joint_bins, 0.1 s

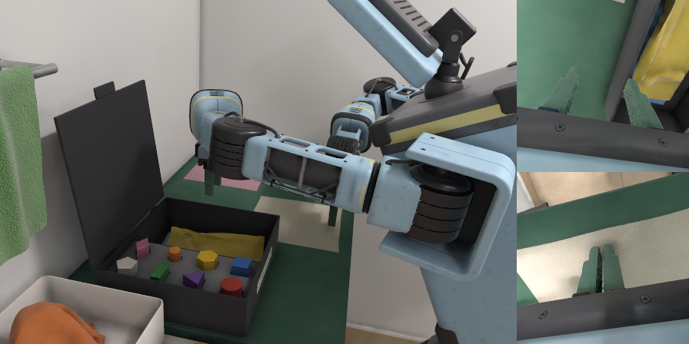R joints 117 37 -110 131 -103 75 -102, 345 -134 21, -1 0 -100, -31 95 0, 4. L joints 122 11 -96 64 96 -88 71, 607 63 126, 0 1 -100, -32 95 1, 56. Torso joints 394. Base. Camera -6 925 629, 45 -80 -40, -86 -51 6

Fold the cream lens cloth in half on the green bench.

128 128 128 128 129 128 127 89 127 125 128 130 127 129 132 143 128 128 128 128
